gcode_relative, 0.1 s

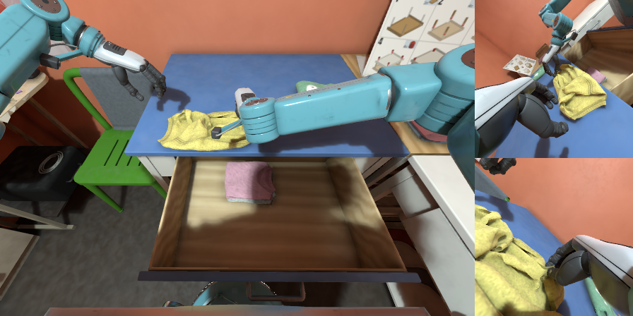R 626 -14 827, 40 3 -92, 92 7 40, 0, tips 14 46 121, 23 55 125, 4 55 125. L 644 248 887, 1 -14 -99, -6 99 -14, 42, tips 15 -18 124, 22 -76 125, 4 -76 126. Base. Head 0 55. Camera 218 0 1181, 57 0 -82, 0 -100 0

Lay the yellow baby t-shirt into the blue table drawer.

T1 G91 G1 X-3.9 Y-1.1 Z-3.4 A0.2 B-2.0 C0.2 S0.0
T2 G91 G1 X0.0 Y0.0 Z0.0 A0.0 B0.0 C0.0 S42.6
